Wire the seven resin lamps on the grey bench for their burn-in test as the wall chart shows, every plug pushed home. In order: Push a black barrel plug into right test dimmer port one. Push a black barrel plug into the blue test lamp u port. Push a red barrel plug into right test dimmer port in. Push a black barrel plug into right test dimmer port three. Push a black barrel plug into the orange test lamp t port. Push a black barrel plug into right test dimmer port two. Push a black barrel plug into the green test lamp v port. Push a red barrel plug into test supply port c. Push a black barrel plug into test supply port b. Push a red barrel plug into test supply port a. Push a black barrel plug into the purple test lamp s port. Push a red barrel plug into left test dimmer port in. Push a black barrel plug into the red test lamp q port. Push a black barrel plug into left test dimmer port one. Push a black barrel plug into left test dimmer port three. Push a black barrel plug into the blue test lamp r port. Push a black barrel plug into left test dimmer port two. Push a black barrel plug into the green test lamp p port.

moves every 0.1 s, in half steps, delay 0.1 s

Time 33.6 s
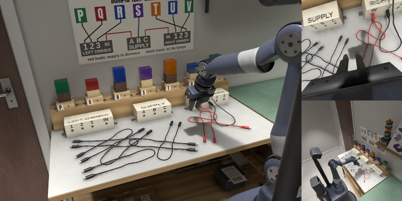C526 R536627483482590540591499542024e589537398

R448528418499492502500
R452536424498494499500
R458540437498494499500
R468534451499494502500
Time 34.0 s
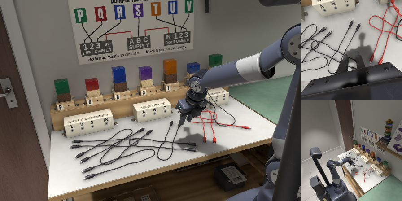C526 R525634467481590539589499546024e589537395

R479524468
R489514482
hold
hold
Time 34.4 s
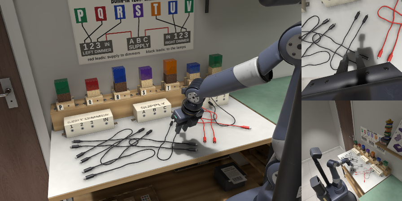C526 R522637463479590539588500547024e588537396

R502500501
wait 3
R501500503
hold
hold
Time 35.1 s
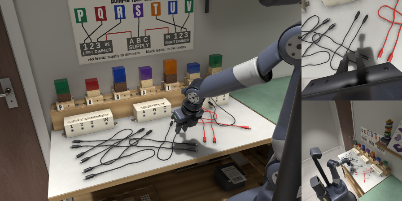C526 R522638463479590538588500547024e587537396

hold
R504496514500510500500
R504494531500520500500
R505494548500532500500
R506492561500542500500
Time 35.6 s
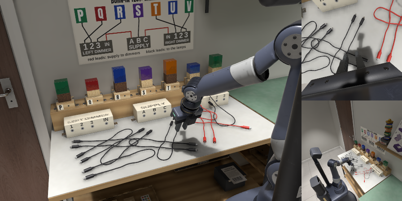C526 R523637469485590541594500535024e584538399

R507492579500552500500
R505490589500558500500
R507490589500558500500
R508492581500552500500
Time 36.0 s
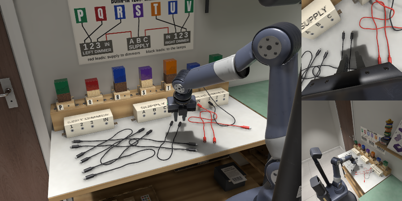C526 R524635487502590543600501494024e574541410

R507492570500544500500
R504494554500536500500
R503494539502526501500
R502496524503516499500
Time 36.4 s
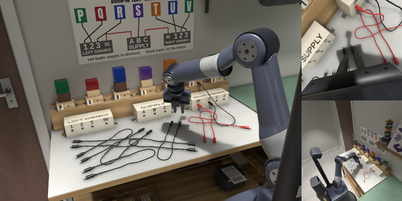C526 R525634500514591540594501466024e568546419

R503496510
R501498503500502500500
hold
hold
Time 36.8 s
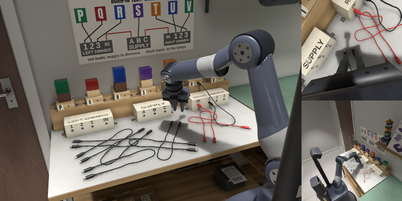C526 R525633501515590540593500463024e567546420

hold
hold
R503498499
R503498497
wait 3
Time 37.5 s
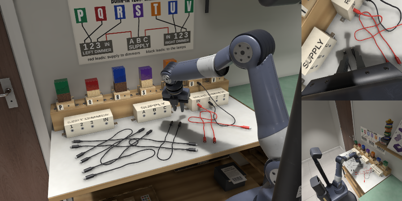C526 R525633501515590540593500463024e567546420

R503514503500498500500
R504534506500496500500
R507552509500494500500
R507560511500494500500
R506558508500496500500
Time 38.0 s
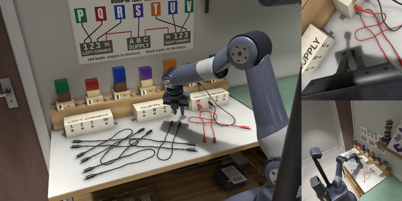C526 R525642503514590540594500467024e565548424

R505552504499496502500
R504538501
R502524501
R503512499
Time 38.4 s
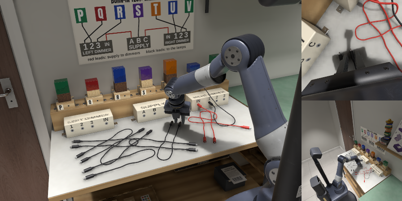C526 R526652504513591540595501469024e563551427

hold
hold
R500498500502500501476
hold
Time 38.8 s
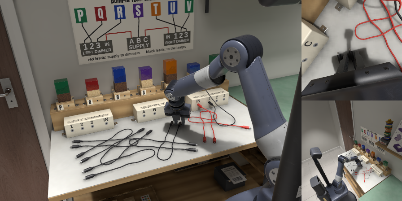C526 R526653504513591540595501469024e562551428

R503498499500500500500
R503498499
hold
hold
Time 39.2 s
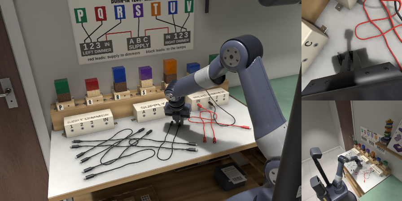C526 R526653504513590541595501469011e562551427

R502496501
R502478501
R506456502
R523436508500496500500
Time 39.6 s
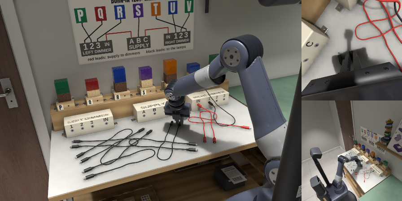C526 R526650504513590541595501469011e564550426

R539424516500490500500
R556422521500486500500
R565426527500484500500
R576434531500480500500
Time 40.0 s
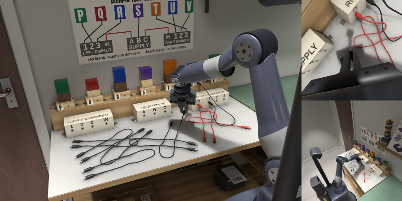C526 R535635508509590542597501476011e574544420

R581446534501478498500
R589462537501478498500
R590480540500478500500
R592490540500476500500
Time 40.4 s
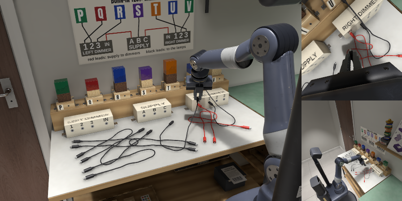C526 R553625515503590543600500492011e583542418

R594498541501474498500
R596506541501474498500
R592514540500476500500
R587528536500478500500
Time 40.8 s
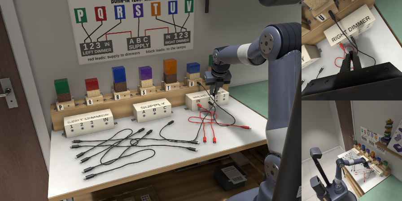C526 R573625524495590542599500511011e589543423

R584542538503478499500
R576554537503480499500
R566560535500482500500
R541556540500486500500
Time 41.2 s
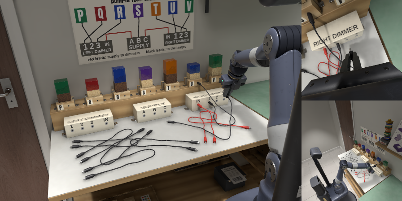C526 R590635533489590542596500527011e596548434

R519550544500492500500
R501536539
R495522526
R496508511
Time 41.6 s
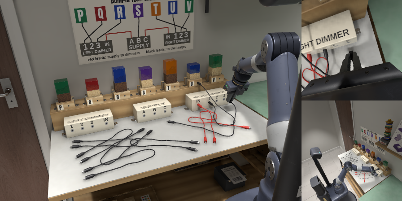C526 R594645542486590540595500532011e597554443

R499502502
hold
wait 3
R499498497
hold
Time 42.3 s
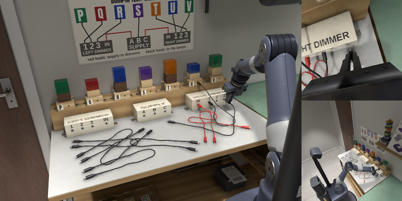C526 R593646542487590541595500532011e597554444

hold
R500498500
hold
R500498500
R497500509
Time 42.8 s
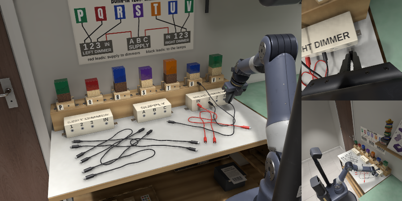C526 R593645543487590541595500532011e597554444

R493500519
R493500521501500498500
R493498519
R492498523
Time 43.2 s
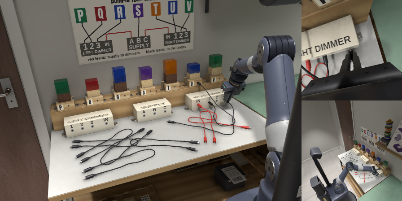C526 R592646546487591540595499532011e596557447

R492498525
R494500523
R497500516
R499500508
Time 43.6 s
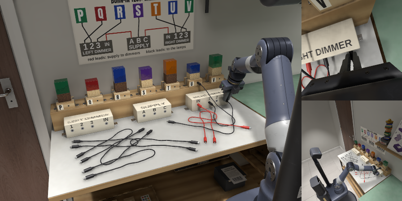C526 R592646547488592538595499532011e596558449

R500500500
R501498498
hold
R500498500
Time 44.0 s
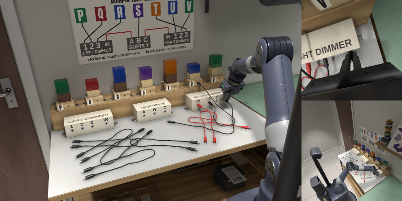C526 R592646547487591540595499531011e596557447

hold
R500498500502498501513
hold
hold
hold
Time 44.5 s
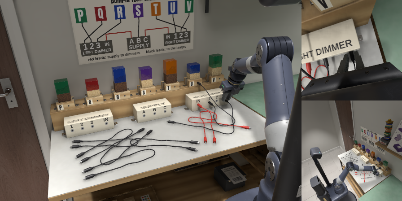C526 R591646547487590541595499532024e596557447

R501496496
R503478492
R499458485
R481442476500492500500
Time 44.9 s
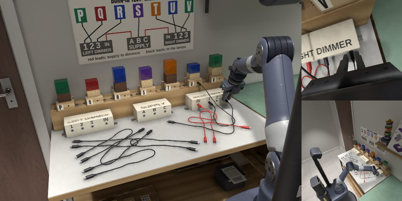C526 R592642546487590541595499532024e596555445

R458436469500484500500
R439432462500478500500
R427438460500476500500
R417450459500472500500
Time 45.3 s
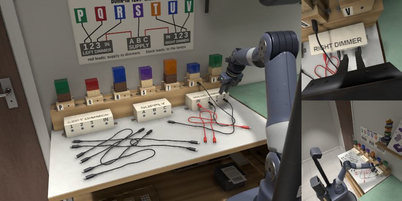C526 R582629539482590539590499544024e592549436

R412464455497470501500
R408478453497468501500
R404488454500468500500
R404498454500468500500
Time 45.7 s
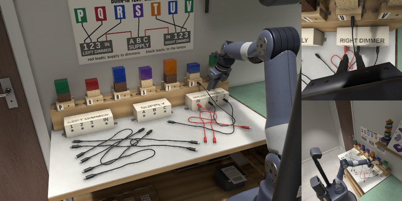C526 R562622530474591534578499563024e588546430

R402502452499466502500
R404510452499466502500
R406518455500468500500
R409526456500468500500
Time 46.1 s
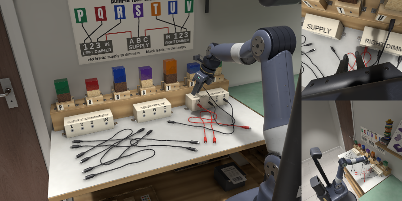C526 R541624520467591526560499580024e582546428

R413530457499470502500
R424530463499474502500
R438528470500480500500
R457522479500486500500
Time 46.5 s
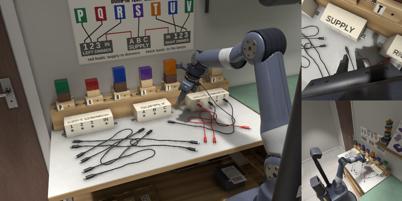C526 R523630512462591519542499591024e576547429

R474514485499490502500
R490506492
hold
hold
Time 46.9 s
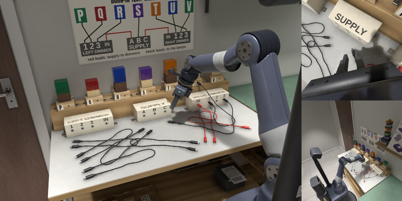C526 R518633509461591516537499593024e575548430

hold
hold
hold
R504498501
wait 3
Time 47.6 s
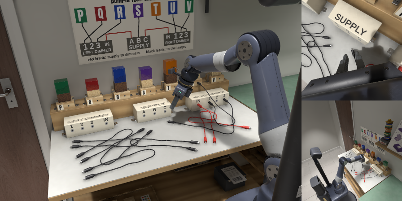C526 R518633510461590516537499593024e575548430

R501516498500498500500
R498536499
R496552501
R494558500502498501500
R496558501
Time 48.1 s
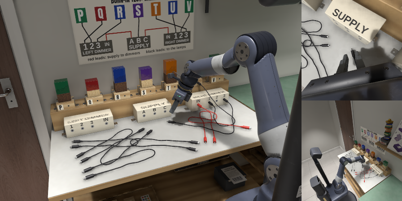C526 R517642510461591516536499593024e573551434

R498552499500498500500
R500538500
R501526498500500500476
R501512498
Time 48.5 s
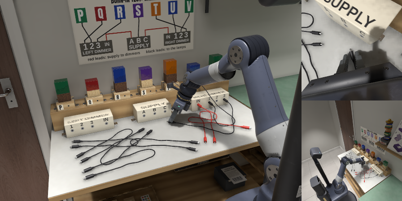C526 R516652510460591515535499594023e570554438

hold
hold
R502496501
R502478501
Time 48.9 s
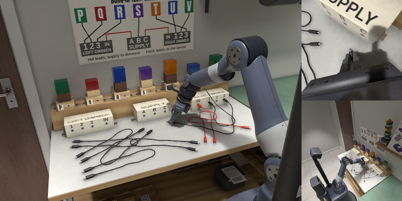C526 R516653510460591515535499594011e570554438

R504454501500504500500
R507430509500512500500
R514416522500522500500
R523418538500538500500
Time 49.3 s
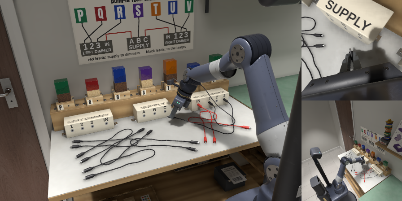C526 R517642512461590518541499591011e573550433

R530430548500550500500
R533450558502560501500
R535472563502564501500
R535478565500564500500
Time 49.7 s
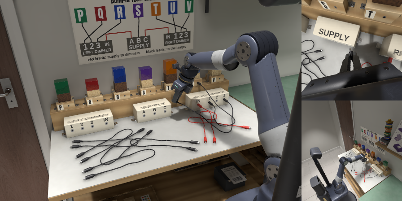C526 R523629523471590531572499569011e574550433

R533474564500560500500
R520476564502546501500
R506484561502532501500
R496494549500516500500
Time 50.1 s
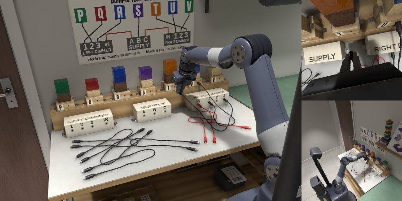C526 R529625537484590540593500536011e571555440

R493500533
R497500516
hold
R501498498502500501500
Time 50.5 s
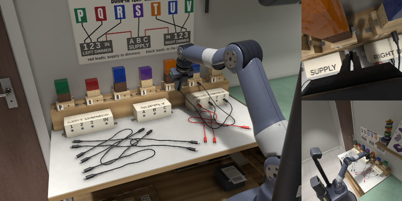C526 R528625543486590541595500532011e570558444

hold
hold
R499498510
R495498520
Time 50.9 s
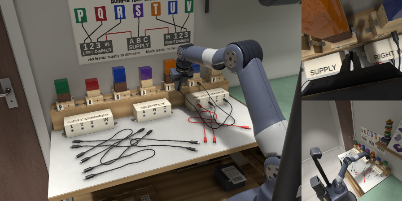C526 R527625544486590541595500532011e569559444

R495498521
R495498521
R495498521
R494498523
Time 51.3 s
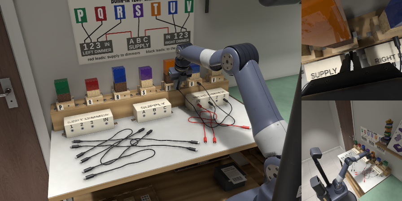C526 R526625547487591540595500532011e568563448

R495498521
R498498512
R500498506
R503498499
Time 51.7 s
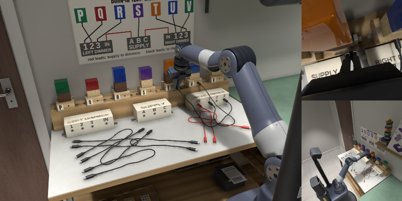C526 R526625549487591539595500532011e567563449

R503498497
hold
hold
hold
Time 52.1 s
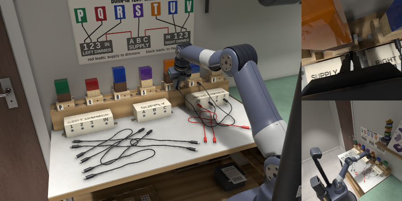C526 R526625549486590541595500532011e568562448

hold
R503496499
hold
R503496497
hold
hold
R503496497500502500513
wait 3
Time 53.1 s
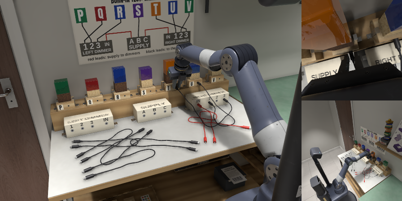C526 R526624548486590541595500531024e568562448

R503488492
R507470481500502500500
R507464462500514500500
R506476441500532500500
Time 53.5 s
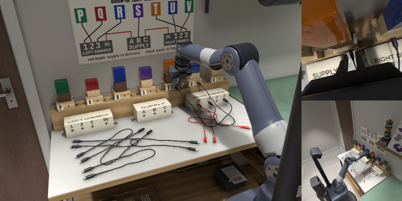C526 R527621546487590541596500529024e569558444

R506490422500548500500
R507498405500564500500
R506502396500572500500
R507502399500574500500
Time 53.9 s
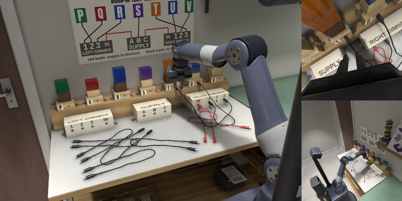C526 R528619528504590543600500491024e568550430

R510502398498578499500
R511500402498578499500
R510500404500576500500
R511504400500578500500
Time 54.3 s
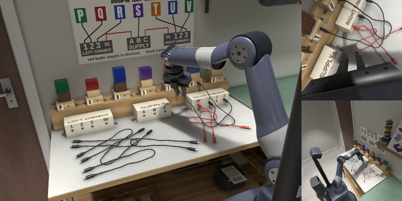C526 R529619506526590534578501438024e566547422

R511512402497576501500
R511520402497576501500
R512528403498576499500
R513536407498574499500
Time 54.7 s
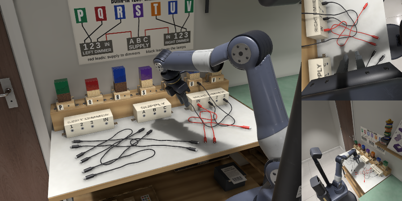C526 R531623485540591515533502406024e565546419

R513540420499564502500
R513538432499554502500
R508528452497540501500
R507520468498526499500
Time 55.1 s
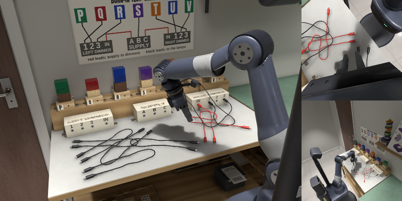C526 R534631469542591497490501401024e565546418

R504512482500514500500
hold
hold
hold
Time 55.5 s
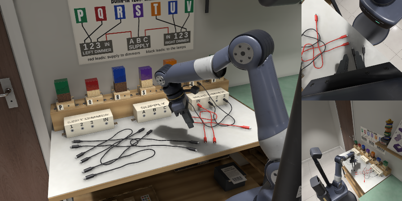C526 R534633466541591493480501402024e565546417

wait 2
R502500501
hold
R502500501
R502500501
hold
R503502499500502500500
R507516498500504500500
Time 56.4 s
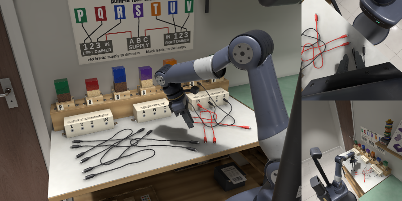C526 R534634467541591493480501402024e565546418

R509532499500506500500
R511550498500510500500
R512560496499512502500
R512560496499510502500
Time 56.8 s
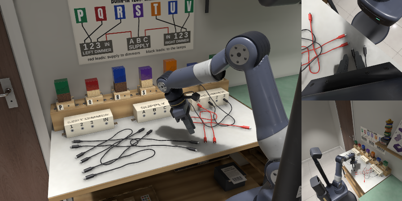C526 R536644466541591490474501404024e563548421

R510552497500506500500
R505538498
R503526499500500500476
R503514499
